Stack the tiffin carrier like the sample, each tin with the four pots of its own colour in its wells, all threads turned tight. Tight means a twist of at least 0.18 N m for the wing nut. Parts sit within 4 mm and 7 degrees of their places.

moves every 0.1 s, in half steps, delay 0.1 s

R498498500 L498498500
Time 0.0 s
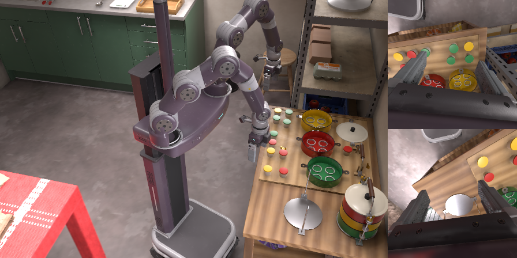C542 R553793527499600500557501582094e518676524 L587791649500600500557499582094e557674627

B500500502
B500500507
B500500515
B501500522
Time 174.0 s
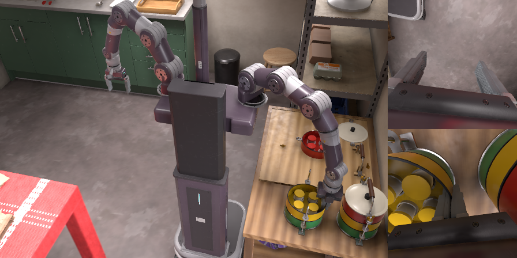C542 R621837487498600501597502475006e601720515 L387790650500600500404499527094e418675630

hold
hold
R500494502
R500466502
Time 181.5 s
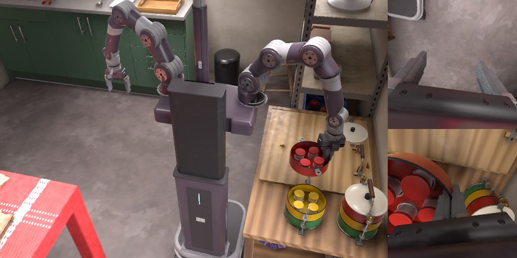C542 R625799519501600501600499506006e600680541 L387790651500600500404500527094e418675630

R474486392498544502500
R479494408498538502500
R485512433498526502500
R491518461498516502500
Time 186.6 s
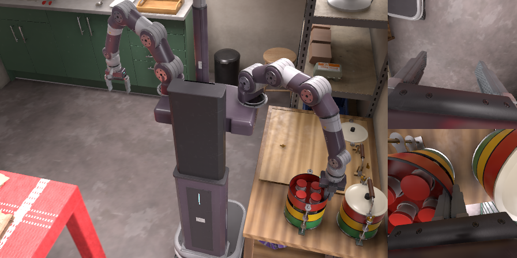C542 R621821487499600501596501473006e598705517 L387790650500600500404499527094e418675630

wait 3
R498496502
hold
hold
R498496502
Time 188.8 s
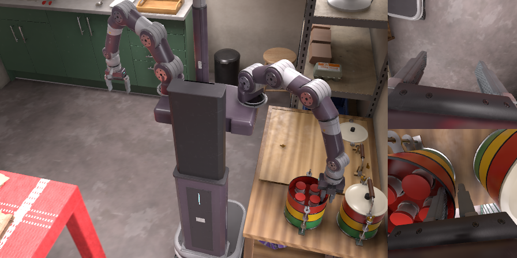C542 R621824487499600501596501473024e598708517 L387790650500600500404500527094e418675630

R500466502
R502434504500498500500
R511410521500492500500
R521408542498486500516
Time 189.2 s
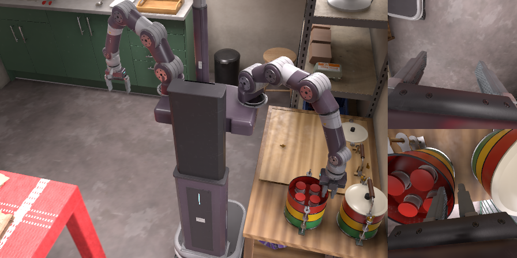C542 R622812489500600501597500475024e597697520 L387790650500600500404499527094e418675630

R539448573494472498500
R557496600494460496500
R564526613494456494500
R566534613492456493500
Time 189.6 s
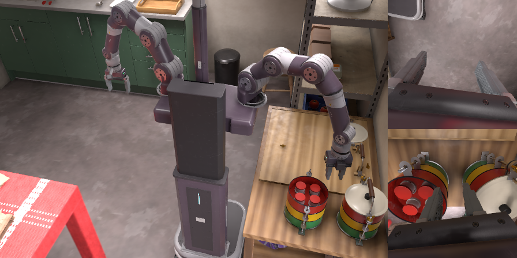C542 R633808507503600496600497501040e603691533 L387790651500600500404500527094e418675630

R564534615492456493500
R562532615494454494500
R564532617495454492500
R564532617493454491500
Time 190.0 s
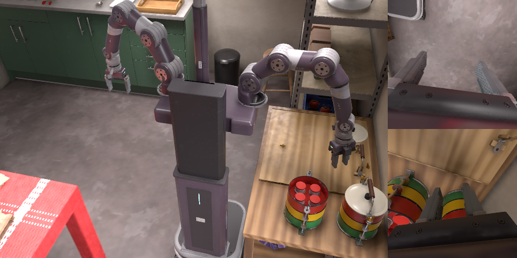C542 R647815531509599493594494534040e614695548 L387790651500600500404499527094e418675630

R562534617492454493500
R564534617494456494500
R564532617495456492500
R560532617495454492500
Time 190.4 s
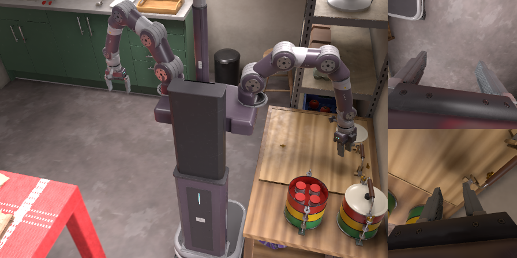C542 R659821552515598491580493560040e620701561 L387790651500600500404499527094e418675630

R560532615495454492500
R562534617493454491500
R562532615493456491500
R562532617494454494500
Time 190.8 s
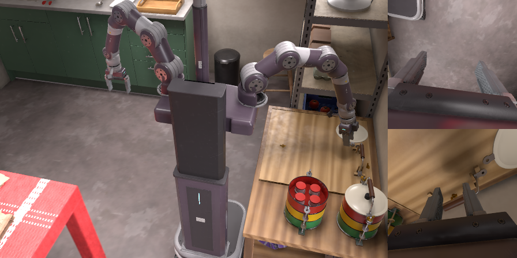C542 R674829579524597492552494585040e625714581 L387790651500600500404500527094e418675630

R564532617494454494500
R562534617493454491500
R560532613493456491500
R556528606495458492500
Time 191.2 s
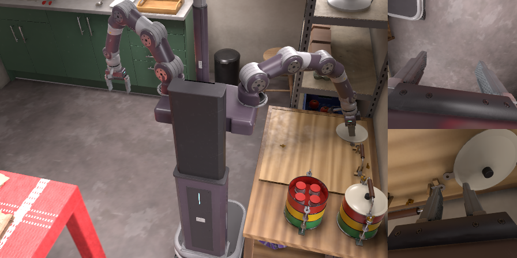C542 R689836604530595495521498598040e627729595 L388790651500600500404500527094e418675630

R544522587496464494500
R531518564498474496500
R518508533500486496500
R505502510
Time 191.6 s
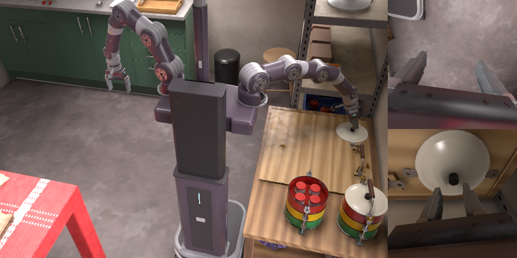C542 R696840618533594499502500600040e626741601 L388790651500600500404499527094e418675630

hold
hold
hold
hold
R502500498
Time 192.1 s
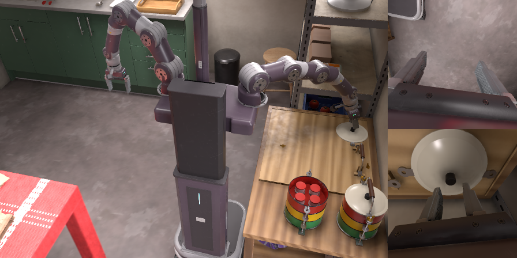C542 R696840618534594500501500600040e626741601 L387790651500600500404499527094e418675630

R502500496
hold
hold
hold
R498518500
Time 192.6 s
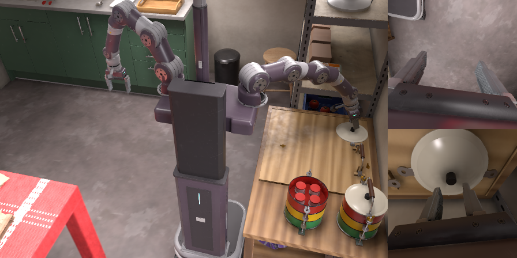C542 R697840618534594500501500600040e626742600 L388790651500600500404499527094e418675630

R498540500
R500546498
R500540498
R500522498
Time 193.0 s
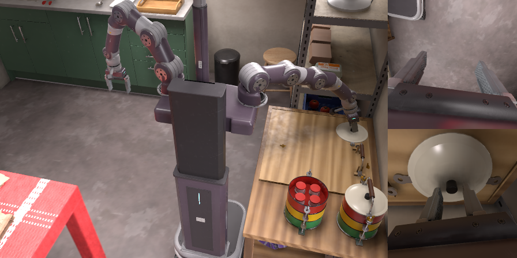C542 R697848618534594500501500600040e624755600 L388790651500600500404499527094e418675630

R500506500
hold
hold
hold
hold
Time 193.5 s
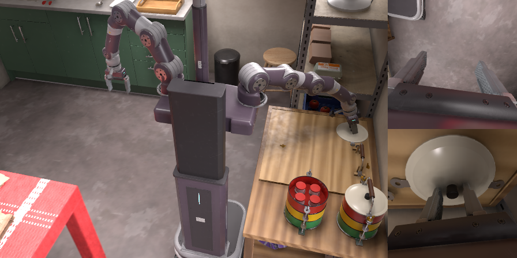C542 R697849618534594500501500600040e623756600 L387791651500600500404500527094e418675630

R498492498
R498476498
R500456500
R498448500
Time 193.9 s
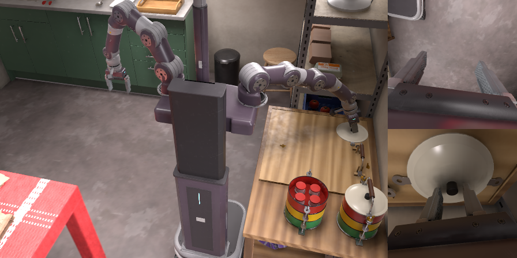C542 R697846618534594500501500600040e624751600 L388790651499600500404499527094e418675630

R496464498
hold
hold
R500498500
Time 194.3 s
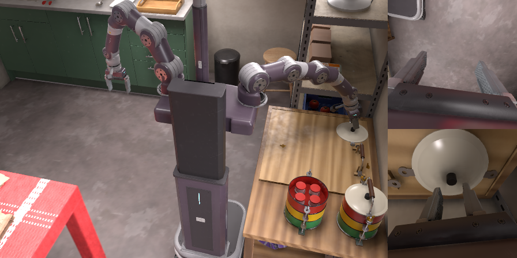C542 R696840618534594500501500600040e626742600 L387790651500600500404500527094e418675630

R500498500
R500500500
R498502500
hold
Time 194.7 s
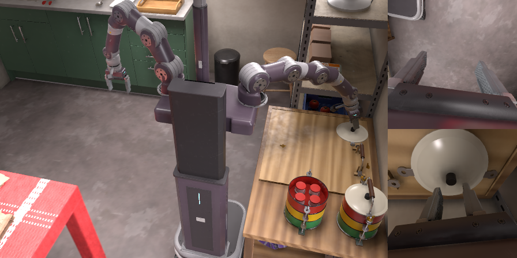C542 R697841618534594500501500600040e626743601 L388790651500600500404499527094e418675630

hold
hold
R500518498
R502538498
R500544498500502500500
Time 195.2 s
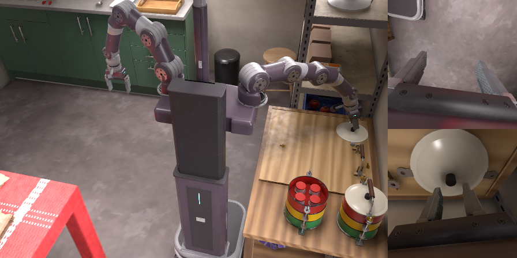C542 R697844618534594500501500600040e625749600 L387790651500600500404500527094e418675630

R500538498
R500522500
hold
hold
